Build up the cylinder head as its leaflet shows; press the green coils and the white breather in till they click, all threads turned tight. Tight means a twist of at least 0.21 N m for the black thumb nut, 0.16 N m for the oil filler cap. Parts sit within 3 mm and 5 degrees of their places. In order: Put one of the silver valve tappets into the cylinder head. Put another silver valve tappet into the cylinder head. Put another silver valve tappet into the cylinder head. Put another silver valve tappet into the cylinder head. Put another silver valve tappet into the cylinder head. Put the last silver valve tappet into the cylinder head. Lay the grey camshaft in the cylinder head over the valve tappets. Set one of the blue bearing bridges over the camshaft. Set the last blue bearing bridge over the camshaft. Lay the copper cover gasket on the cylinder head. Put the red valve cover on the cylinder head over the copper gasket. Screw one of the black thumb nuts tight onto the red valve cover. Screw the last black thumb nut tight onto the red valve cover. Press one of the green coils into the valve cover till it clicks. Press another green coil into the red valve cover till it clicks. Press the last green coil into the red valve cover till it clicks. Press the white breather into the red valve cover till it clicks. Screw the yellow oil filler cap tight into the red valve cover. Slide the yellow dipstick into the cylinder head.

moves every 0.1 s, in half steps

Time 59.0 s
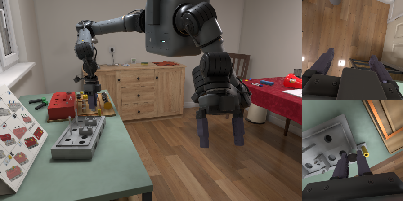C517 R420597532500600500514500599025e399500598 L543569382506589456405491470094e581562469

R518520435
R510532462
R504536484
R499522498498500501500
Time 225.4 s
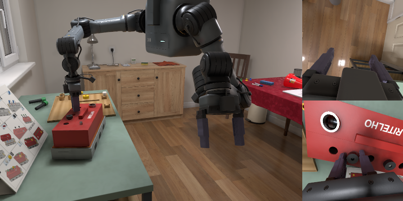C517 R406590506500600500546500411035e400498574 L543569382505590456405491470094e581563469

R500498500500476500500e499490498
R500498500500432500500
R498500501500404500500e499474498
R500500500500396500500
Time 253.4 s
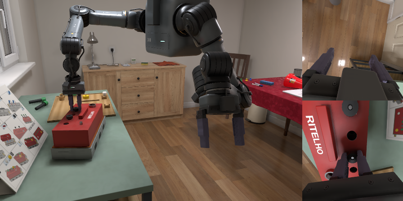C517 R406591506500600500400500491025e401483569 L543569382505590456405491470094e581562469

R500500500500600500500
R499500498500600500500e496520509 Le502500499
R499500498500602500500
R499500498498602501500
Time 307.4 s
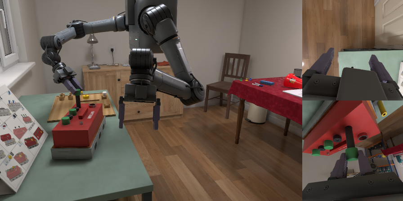C517 R407573518565569467546499589030e381500612 L487569408498590455401491487094e539562486

R500540500
R501542502
R500546500
R500544500
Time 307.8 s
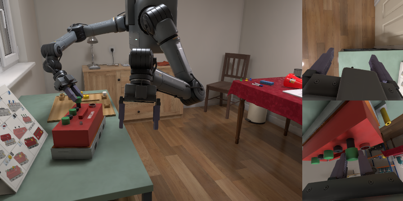C517 R407582518565569467546499589030e382505610 L487569408498590455401491487094e539562486

R500538500
R500532500
R498526501
R498522501
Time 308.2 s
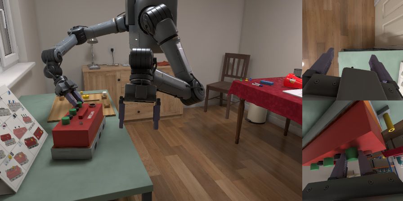C517 R407588518566568467546500589030e383509608 L487569408498589455401491488094e539562486

R497528504
R497534504
R497534504
hold
hold
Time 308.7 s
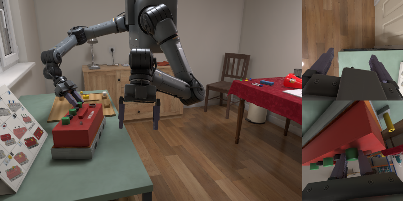C517 R407588518567566466545500589030e383509608 L487569408498590456401491488094e539562487

R496524502
R496514502
R496504502
R496496502
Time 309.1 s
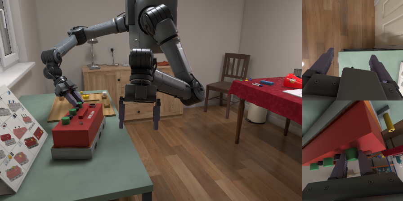C517 R407588518566567467545500589030e383509608 L487569408498590455401491487094e539563486

hold
R496494502
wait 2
R496494502503500501512
hold
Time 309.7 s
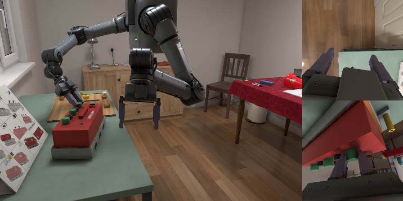C517 R407588518565568467546500589030e383509608 L487569408498589455401491487094e539562486

hold
hold
hold
hold
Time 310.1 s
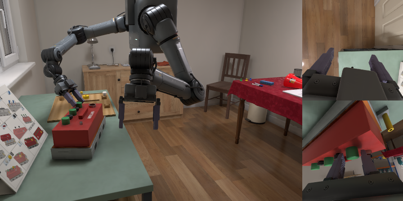C517 R406587518565569467546499589042e383508608 L487569408498590455401491488094e539562486

hold
R500502500
hold
hold
R500484500
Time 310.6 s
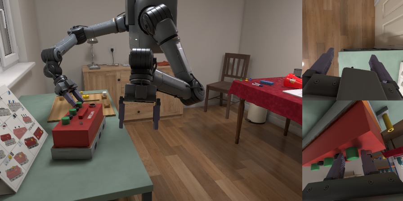C517 R407587518565569467546499589042e383508608 L487569408498590455401491487094e539562486

R500464500e494480510
R500448500e492470515
R500442500e491466513
R500450500
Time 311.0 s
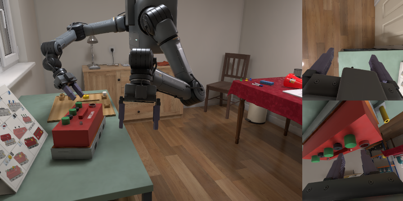C517 R407577518564569467546499589042e381502611 L487569408498590456401491487094e540563486

R500466500
R500484500
hold
hold
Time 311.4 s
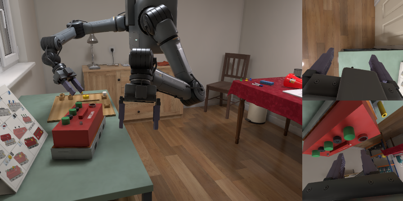C517 R407572518565569467546499589042e381500612 L487569408498590455401491487094e540563486

R500500500 B498503502
B494512507
B488525515
B481537522
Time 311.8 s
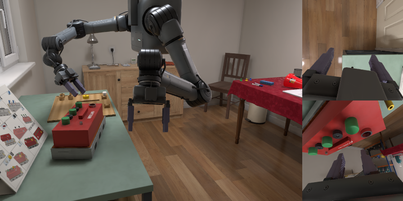C517 R413572510566569469543499590042e384500605 L498569402499590455402491484094e546563483

B476545528
B473550531
B472551531
B474549529
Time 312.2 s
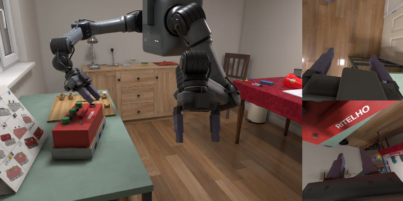C517 R439572485568569476534499594042e399500578 L533569386503589455404491475094e571563472

B478543526
B482534521
B488523514
B495510507
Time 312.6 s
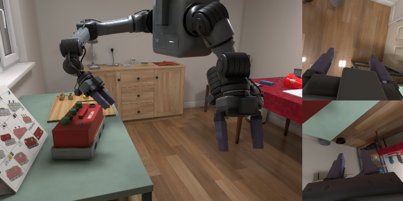C517 R455573471570569480529499596042e412500559 L555569377506589456405491470094e590563465

hold
hold
hold
hold
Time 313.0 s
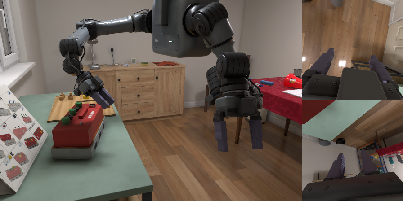C517 R454572472570569480529499596042e412500559 L554569378506590456405491470094e591563465

hold
hold
R489506544501502502500
R480512588502502506500
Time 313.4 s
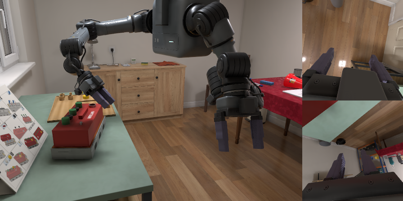C517 R453573478568570479530499595042e411500563 L554569377506589456405491470094e591563465

R474516606503504510500
R476516604503504512500
R476516604505506511500
R474516604505506511500e498484596
